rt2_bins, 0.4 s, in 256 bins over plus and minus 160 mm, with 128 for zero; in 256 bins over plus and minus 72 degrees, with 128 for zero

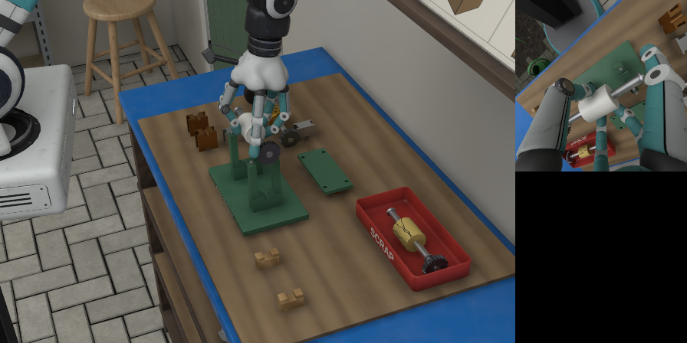R 465 218 167, -20 -8 -98, 96 21 -21, 36, tips 0 -28 146, 89 -29 145, 14 21 146, -14 21 146, -97 -32 142. Base. Camera 362 -1067 986, 7 81 -58, 99 -12 -6

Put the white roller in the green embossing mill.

0 128 127 81 128 128 128 221 128 128 128 128 128 128 128 128 128 127 128 129 128 128 128 128 128 128
